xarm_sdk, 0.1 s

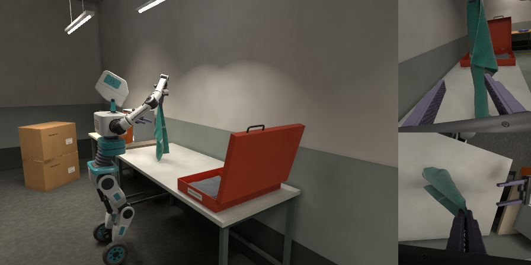R 469 -68 1321, 1 38 -92, -13 92 38, 3. L 435 171 1138, 38 -91 -15, -92 -39 0, 78. Base. Camera -468 -2170 1512, 53 83 -19, 84 -54 1
right.set_servo_cartesian([469.4, -67.9, 1321.4, 157.8, 3.4, -173.3])
right.set_gripper_position(20)
left.set_servo_cartesian([434.6, 171.1, 1138.1, -179.7, -81.5, -67.6])
left.set_gripper_position(520)
base.move(0.0, 0.0, 0.0)

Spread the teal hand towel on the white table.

right.set_servo_cartesian([468.4, -68.4, 1321.4, 158.1, 3.8, -169.3])
right.set_gripper_position(3)
left.set_servo_cartesian([432.8, 168.8, 1133.1, -182.1, -81.9, -66.2])
base.move(-0.1, 0.0, 0.0)
